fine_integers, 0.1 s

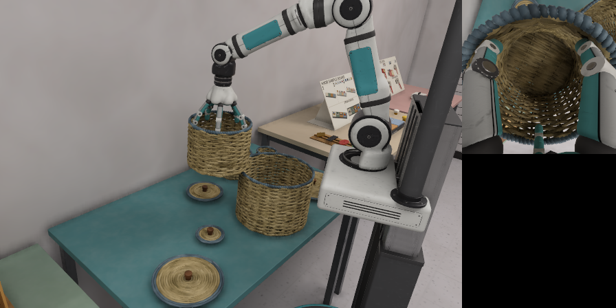R 550 -15 1151, 0 1 -100, -79 62 0, 158, tips 0 -94 144, 90 -30 144, 56 76 144, -55 76 145, -90 -29 145. Base. Camera 133 1133 1621, 28 -86 -43, -94 -33 7
55003,-1546,115091,-13681,28205,56,15810,0,-9432,14378,9000,-2956,14372,5576,7615,14443,-5531,7580,14461,-8969,-2923,14482,0,0,0

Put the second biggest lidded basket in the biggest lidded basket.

50337,-4300,116330,-12823,28719,-4,15810,0,-10525,13807,10196,-3262,13691,6263,8696,13739,-6138,8762,13757,-10271,-3338,13730,6,-2,0
